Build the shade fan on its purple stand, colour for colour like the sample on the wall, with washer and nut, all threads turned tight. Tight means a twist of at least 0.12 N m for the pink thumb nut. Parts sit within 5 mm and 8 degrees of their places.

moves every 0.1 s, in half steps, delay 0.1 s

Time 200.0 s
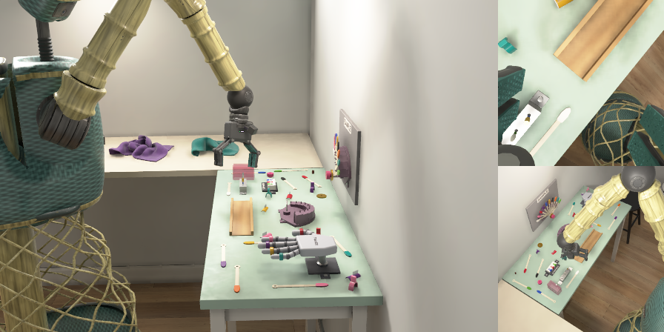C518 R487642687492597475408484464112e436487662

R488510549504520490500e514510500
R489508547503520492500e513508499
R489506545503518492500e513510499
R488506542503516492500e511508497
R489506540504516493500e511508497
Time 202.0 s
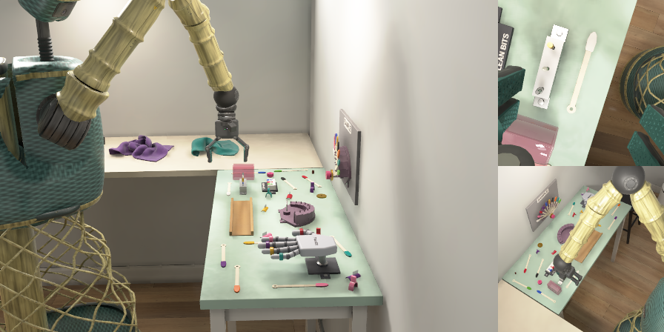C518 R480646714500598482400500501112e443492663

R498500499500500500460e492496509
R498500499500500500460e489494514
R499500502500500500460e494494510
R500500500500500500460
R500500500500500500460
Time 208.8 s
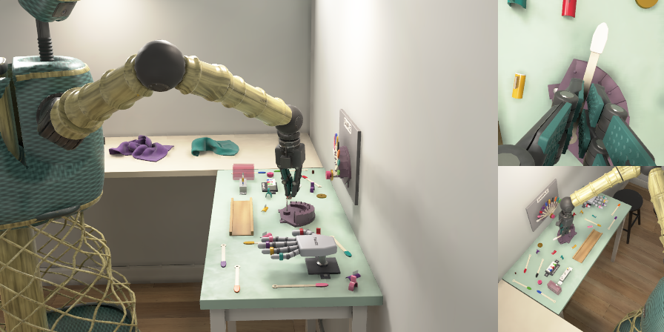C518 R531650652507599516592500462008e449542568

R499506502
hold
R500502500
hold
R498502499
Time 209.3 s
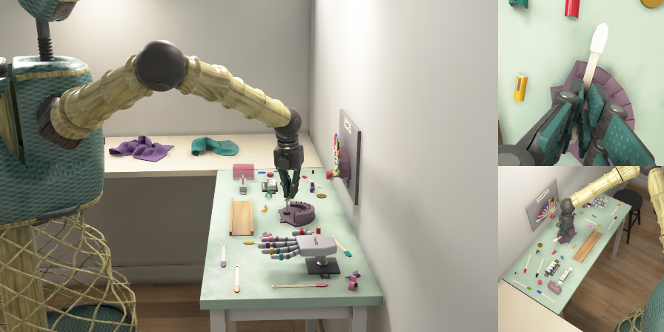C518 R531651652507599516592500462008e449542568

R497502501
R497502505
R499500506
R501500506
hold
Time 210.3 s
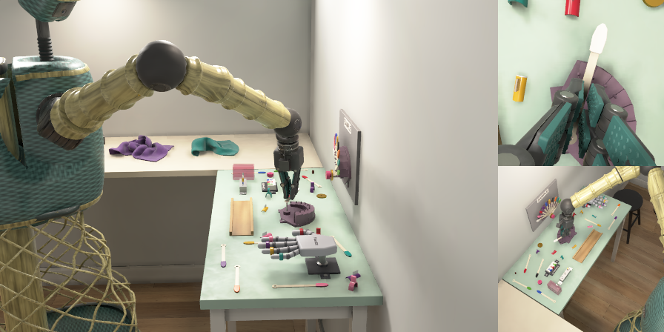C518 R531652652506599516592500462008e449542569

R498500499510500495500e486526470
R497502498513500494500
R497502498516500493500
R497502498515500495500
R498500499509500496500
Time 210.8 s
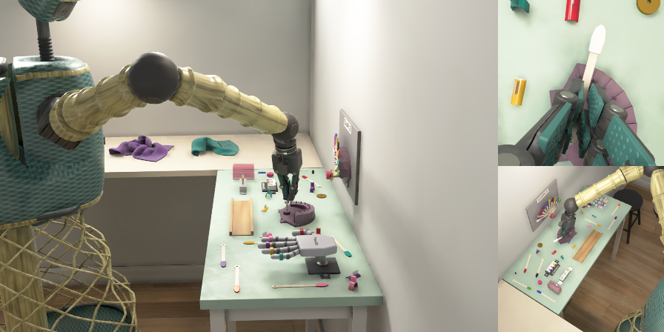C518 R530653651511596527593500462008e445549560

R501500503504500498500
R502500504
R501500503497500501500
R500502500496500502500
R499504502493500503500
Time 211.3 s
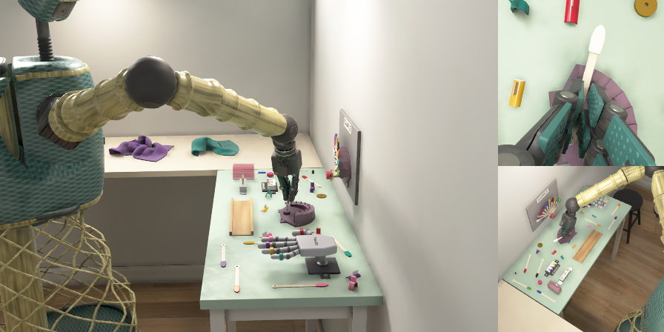C518 R530653651511596527593500462008e445549560

R500506504493500503500
R500512504493500503500
R501520503492500502500
R501524503491500504500
R501524503491502504500e522494525
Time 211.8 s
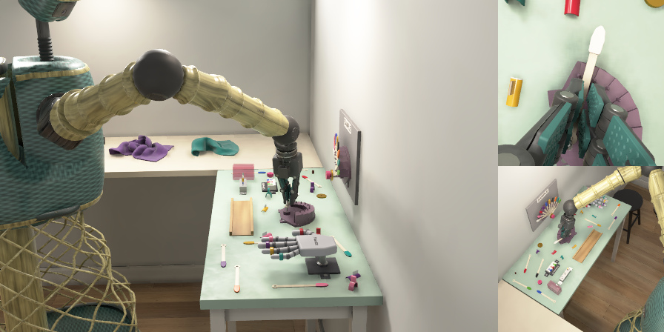C518 R531657652508598520593500462008e449546566

R498518503493500503500
R499510502496500502500
hold
hold
R499500502500500500507
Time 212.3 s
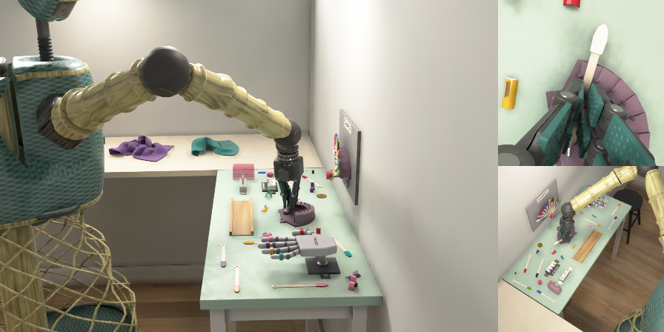C518 R531660652506598516592500462008e452545569

hold
hold
hold
R500496500
R500482500
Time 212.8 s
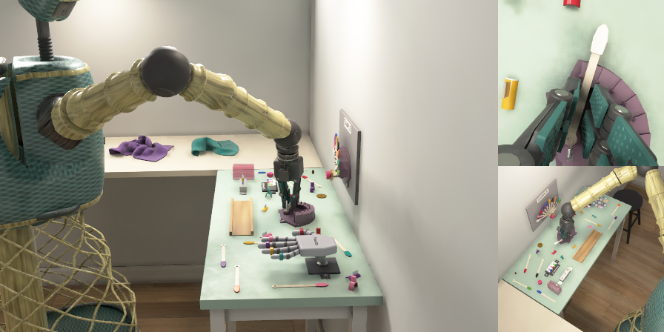C518 R531660652506598516592501462015e452545569

R498464499
R497434489498502499500
R495414473498506499521e457484466
R492420438500514500500
R489446404500522500500
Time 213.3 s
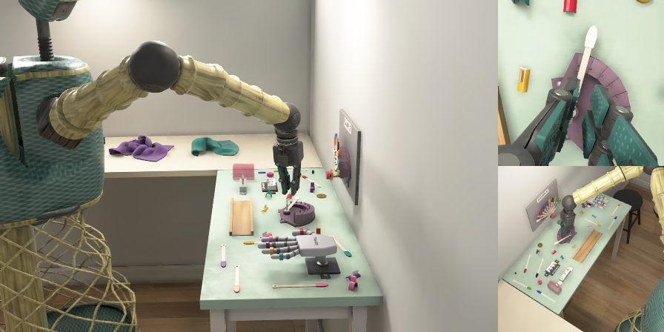C518 R530644645508598516590500457033e442542561

R489474385500528500500e427534424
R488492387499530502500e431544429
R490500421499524502500
R495500459499514502500
R497500482497506501500
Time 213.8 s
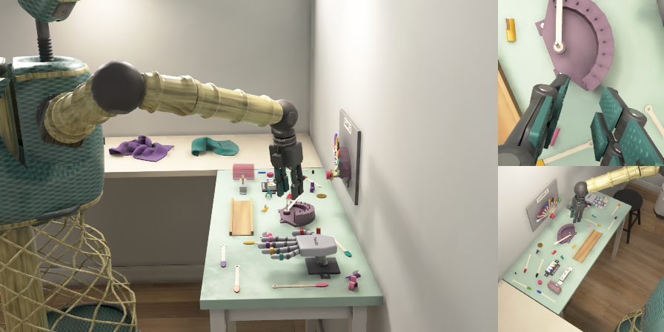C518 R528640622511598515579501439036e428550547

R497500486497506501500
R496496488498506499500
R497496486498506499500
R496500483500504500500
R499502483500504500500e490518486
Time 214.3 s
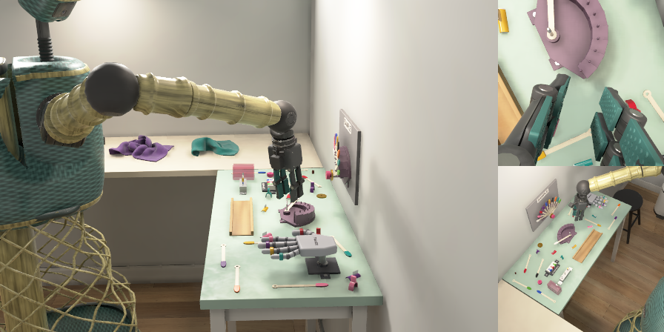C518 R527640618512598513576500435036e425551544

R498502480500506500500
R498502480500506500500
R498498485500506500500
R495498492e494542482
R496498495499502502500e495602466
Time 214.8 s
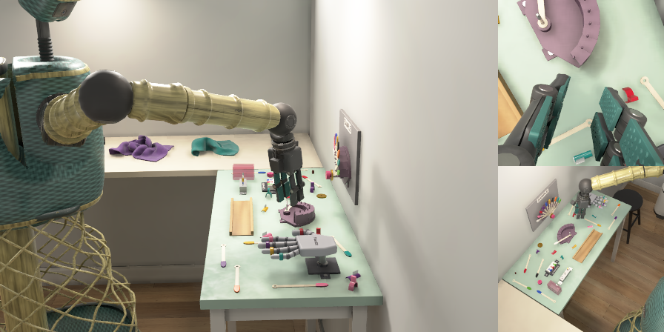C518 R527640613512598513573500432036e422557541

R496500483499506502500e490648459
R497500460500512500500e479654461
R496502443500518500500e474646470
R494502442500520500500e476634482
R493500444498520499500e478608491
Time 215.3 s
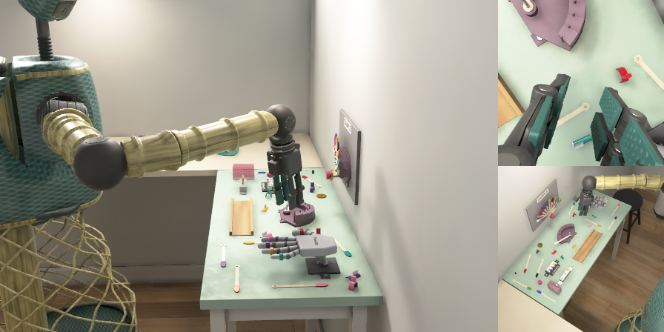C518 R526641602513598512565501424036e417596532

R490496433498526499500e469592493
R486494416497532501500e465590495
R486494406497534501500
R486500394497538501500
R484498386497540501500e463576503
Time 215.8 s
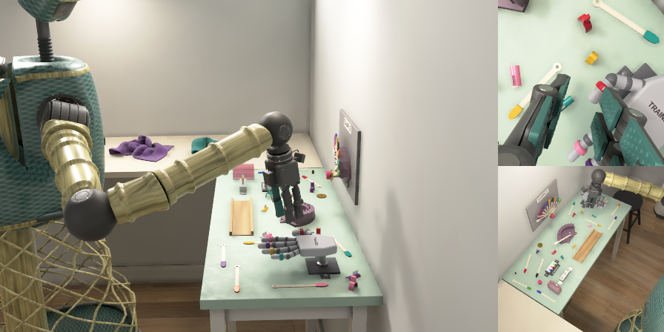C518 R524641578516598508540501409036e408619531

R483498381497538501500e467562503
R485498380497538501500e470550503
R486500378497536501500e475540503
R486502383497532501500e477530502
R486510397497526501500e481520500
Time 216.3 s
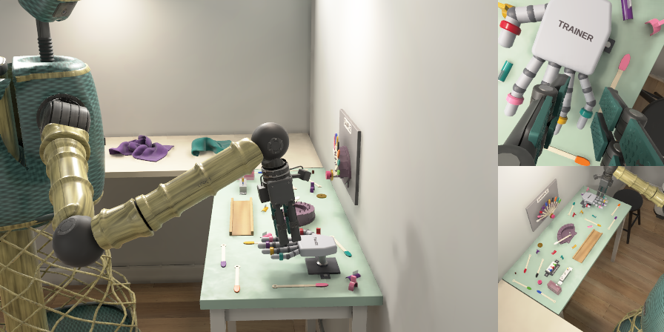C518 R520641545517598503508501400036e401632532

R490518421497518501500e482512498
R495528459e481496493
R499528490e482488491
R499514506e490490494
R497500508498502499500
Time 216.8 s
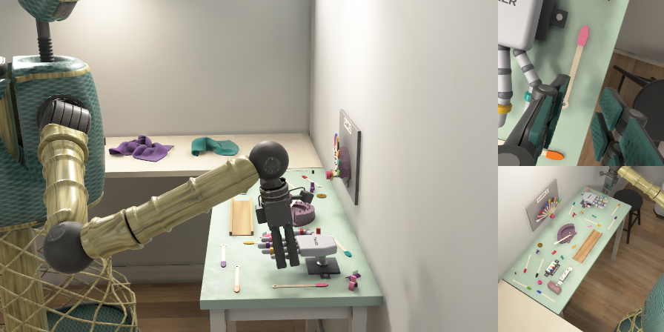C518 R519647533517599501500500400036e396632531

hold
hold
hold
hold
R500498507
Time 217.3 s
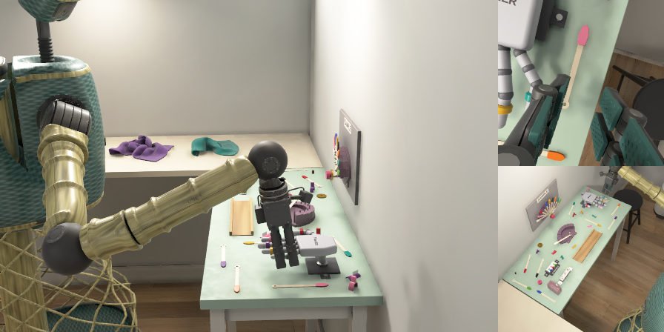C518 R519647534517598500499500400036e396632530

hold
hold
R498500503
hold
R501502503500498500479
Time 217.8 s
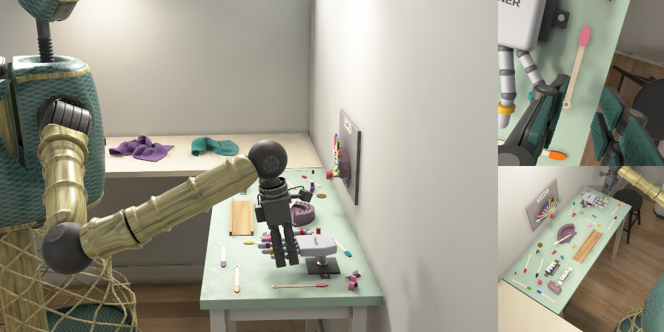C518 R519646534517598500499500400036e396632530

R510502504e507484497
R520506503e508462491
R521528504e503454488
R514556504e493464489
R506568501e492490495
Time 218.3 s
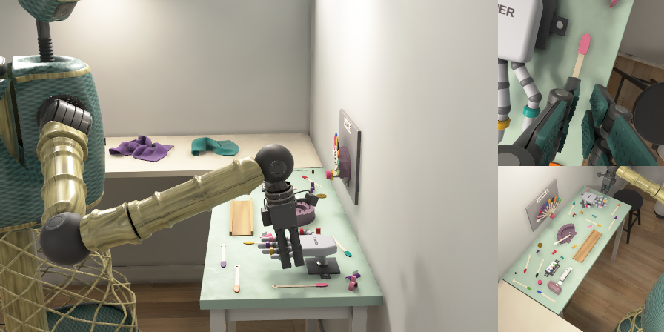C518 R523653535517599500500500400015e396624528

R502564501e493508500
R499548502
R499530502
R499518502
R500514504
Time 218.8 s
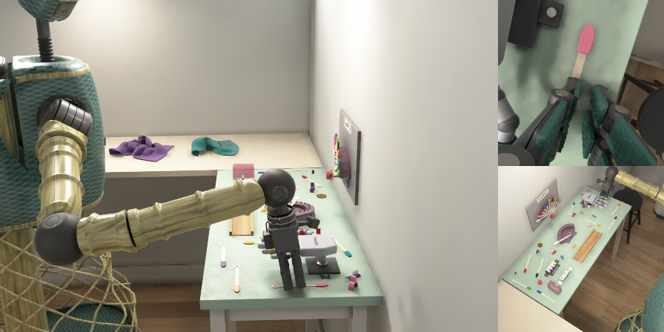C518 R523664534517598500500500400015e394626528

hold
hold
hold
R499508502
hold
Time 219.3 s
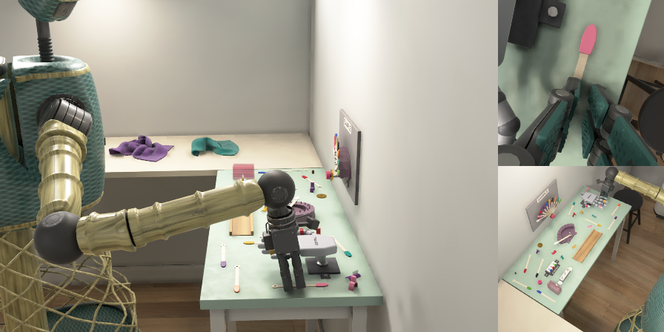C518 R523664535518598500500500400014e394625528

hold
R498506499
R498504499
R500504493
R500504486
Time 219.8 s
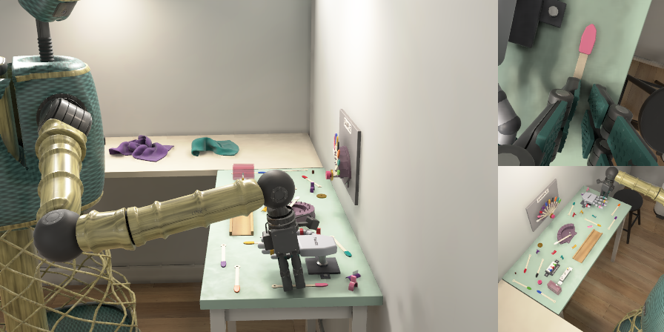C518 R523664535517598500500500400015e394625528

R500506481
R499506478
R499506483
R500504493
R500498500
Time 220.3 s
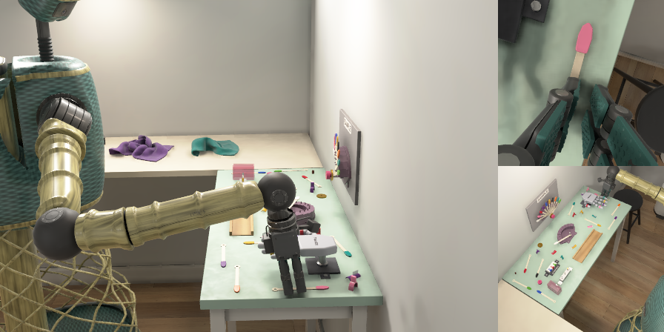C518 R523664530517598500500500400015e394625528

R499492502
R498488511
R494486525e503506502
R493488526
hold
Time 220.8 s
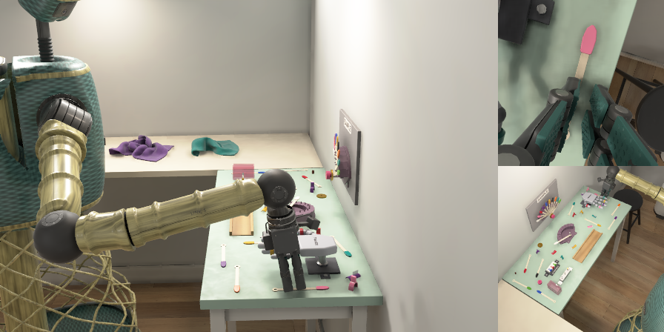C518 R523662533517598500500500400015e394626528

hold
R496494510
hold
hold
hold
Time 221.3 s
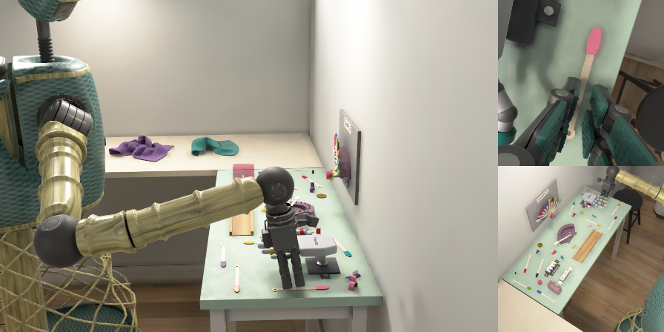C518 R523661533517598500500500400015e393626528

hold
hold
R496504507
R496510507
R499514506
R500516504
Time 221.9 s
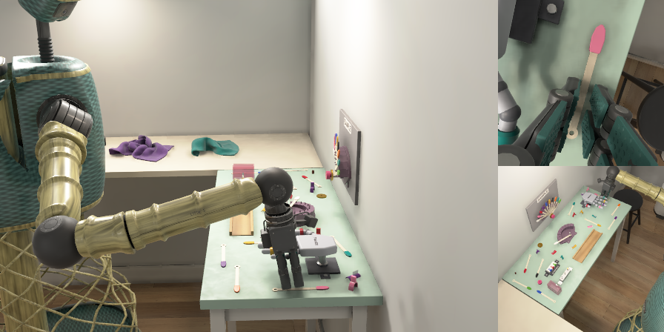C518 R522663534518598500500500400015e393627528

R498514503
R499510502
hold
hold
hold
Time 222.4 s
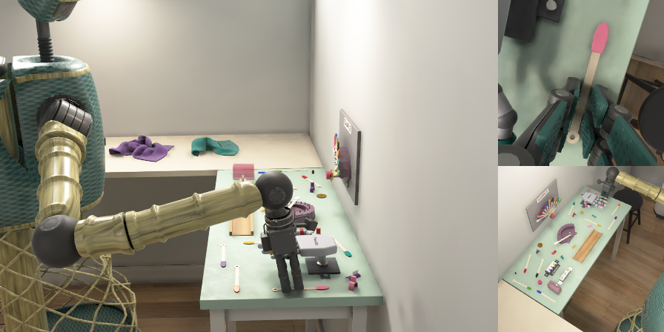C518 R522664534517598500500500400015e393627528

R499506502500500500492
hold
hold
hold
hold
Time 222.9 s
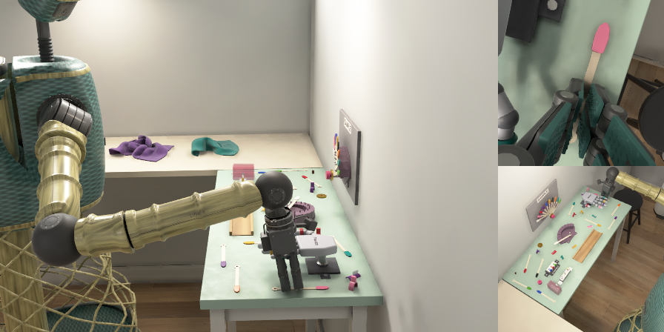C518 R522664535517598500500500400008e393627528

R500504500500500500497
hold
hold
R500488500
R500468500
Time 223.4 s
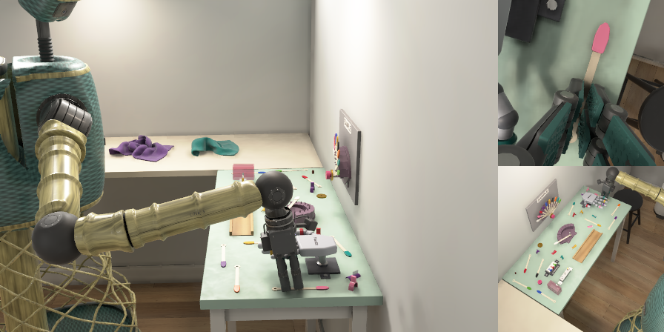C518 R522664534517598500500500400008e393626528

R499432502e516486501
R499406509500498500500e521480501
R503402533500494500500e528470501
R506416563500490500500e531464500
R509448598499484502500e528466501
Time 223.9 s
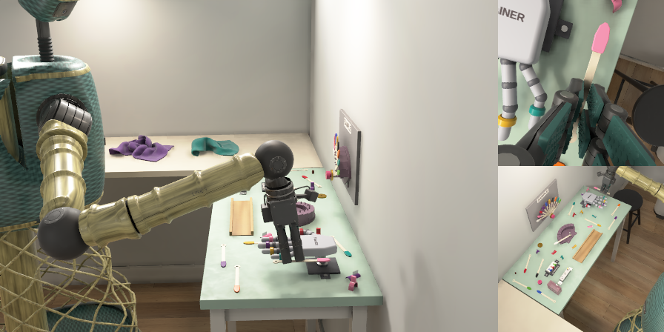C518 R523643539518598501504500400008e398620528

R512478621499478502500
R514494632500474500500
R513498633500470500500
R513498631500470500500
R514498629503468499500
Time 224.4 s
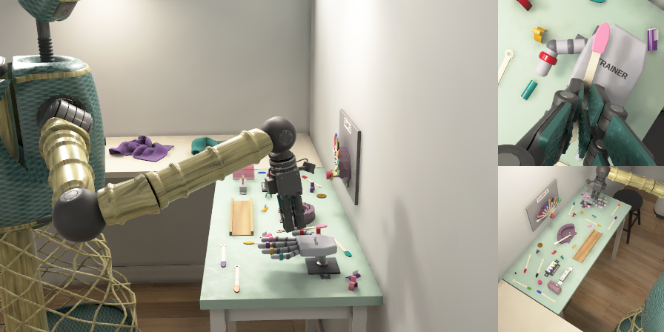C518 R526640572517599504527499404008e408607529

R515500627503466499500
R516502626502466501500
R518502627502466501500
R519502625503466499500
R517502624503468499500
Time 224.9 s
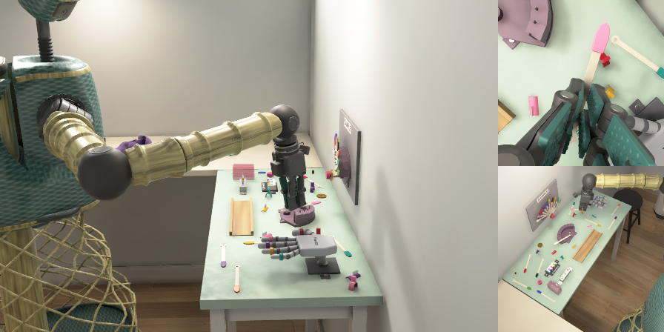C518 R530640606514599509555499417008e423585535

R515504623503468499500
R518504622503470499500
R518506618503472499500
R517512605503476499500
R514522587503482499500
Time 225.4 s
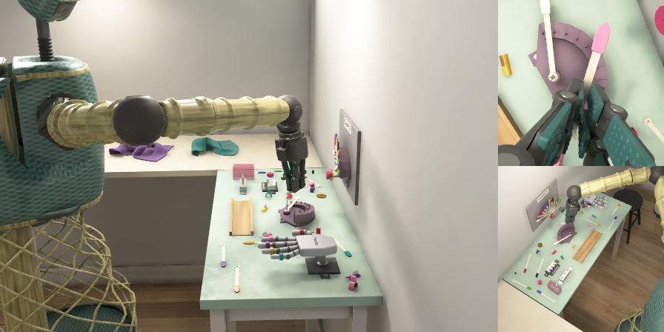C518 R534640640512599512575499434008e441565551

R513536558504488500500
R510546532504492500500
R506538518
R501520510
R498508503
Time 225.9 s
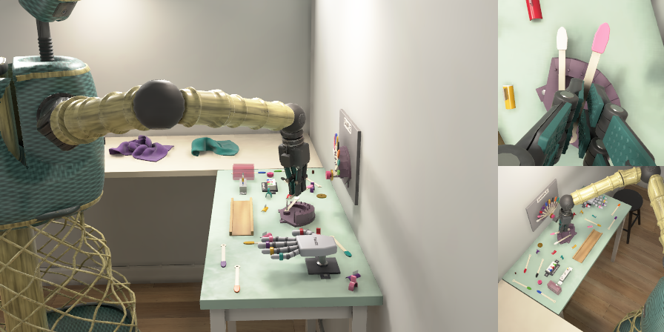C518 R536649649510598514579500439008e448562558

hold
hold
hold
hold
hold
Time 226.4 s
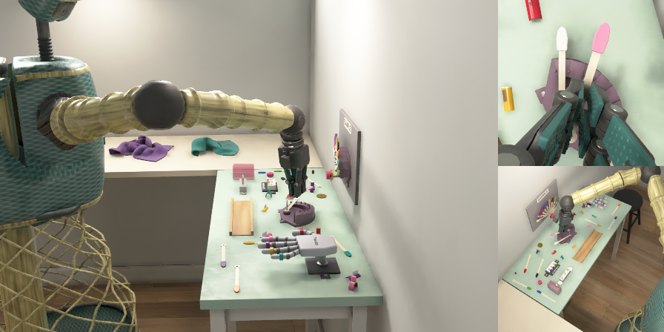C518 R536649649511598514579500439008e448562558

R501498498
R500500496
hold
hold
hold
R491500506
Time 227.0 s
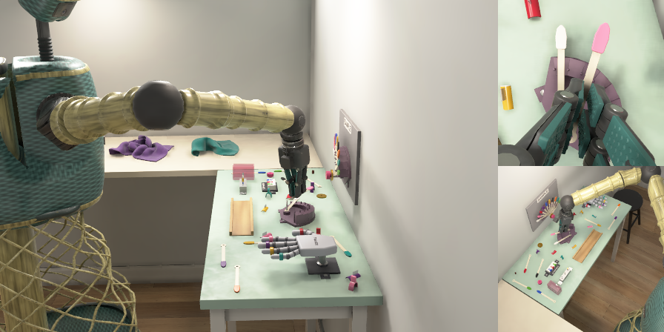C518 R536649648511598514579500439008e448563557

R484504511
R484504511
R490504508e499506497
R495506504e501508498
R497506501
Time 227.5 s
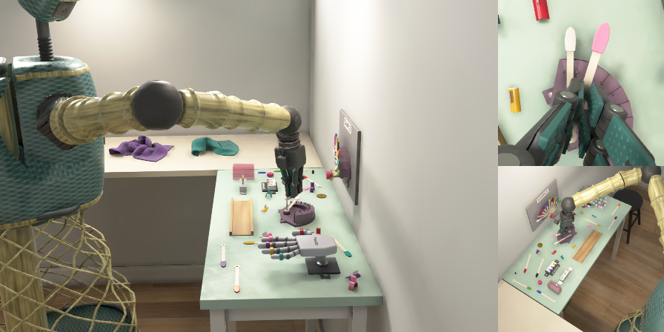C518 R533651650511598514579500439008e448563557

R500502500
R502500501
R499502502
R497502501
R497502501
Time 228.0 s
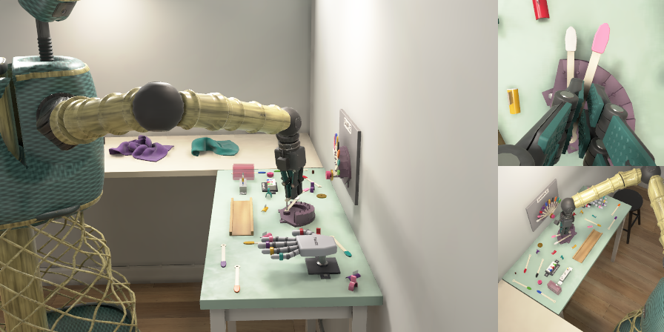C518 R533652650511598514579500439008e448564557

R498500503
R500500504
R502502504
hold
R501500503
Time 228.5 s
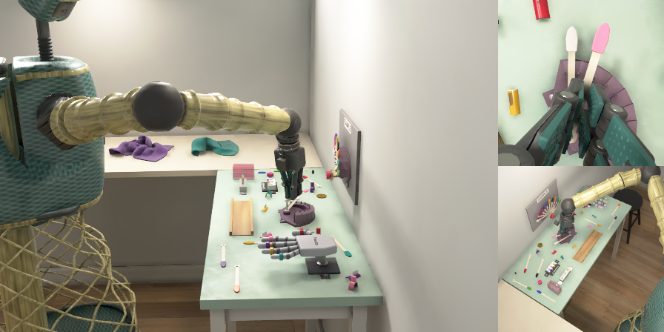C518 R533652650510598514579500439008e448563557

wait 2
R498498499502500497500
R497498498507500493500
R498500496513500491500
R498502496514500490500
R497504498511500490500
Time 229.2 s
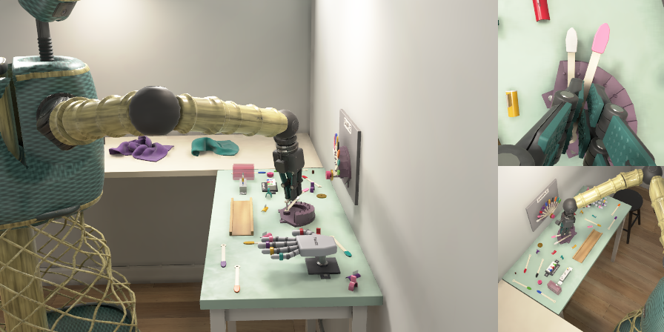C518 R533652650515597520579500439008e444568552

R496502500508500495500
R499500502504500498500
R502500504
R502502501497500501500
R498502499495500504500
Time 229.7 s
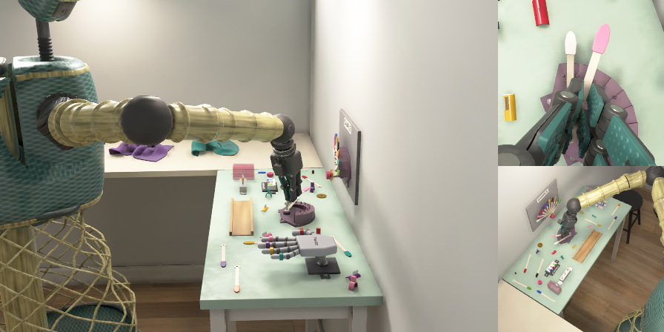C518 R532653650519595524579500439008e442569551

R499504502494500506500
R501504503492500505500
R501510503493500503500
R501520503495500504500
R501526503494500506500
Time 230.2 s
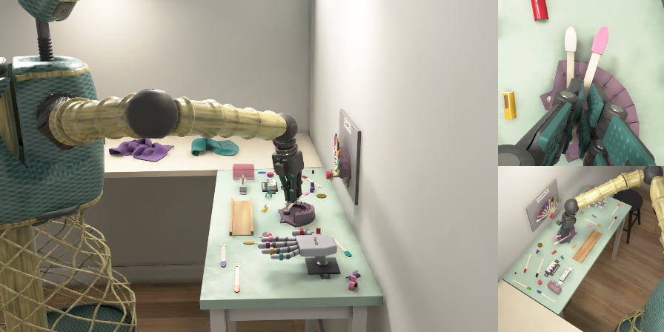C518 R533655650515597519579500439008e446566555

R501526503491500506500
R501516503
R499508502496500502500
hold
hold
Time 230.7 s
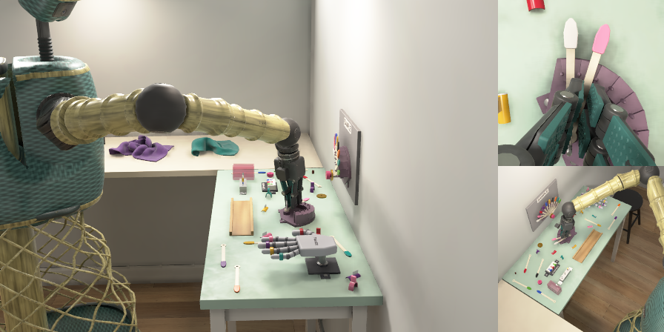C518 R533659650511598514579500439008e449564558

R499500502
hold
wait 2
R500500500500500500507
hold
R499500502
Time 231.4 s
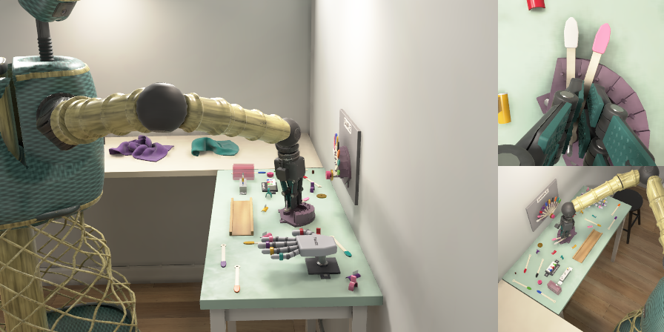C518 R533659650511598514579500439015e450564558

R499500502
R499492502e498506496
R499478502
R503460514500496500500
R510440537500488500500
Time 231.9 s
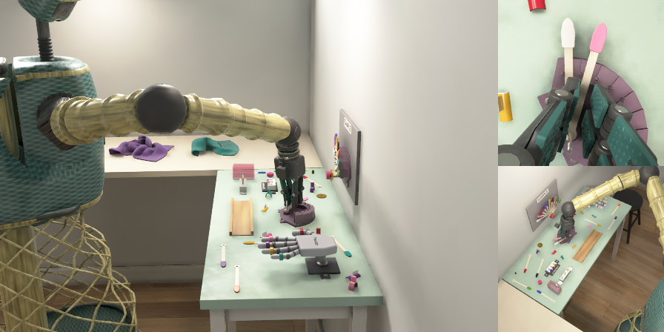C518 R533656650511598514579500439015e449564558

R517444567500476500521
R523466595500462500500e554468569
R529488612500450500500e568478587
R531498616500444500500e570486596
R529500615500442500500e566494598
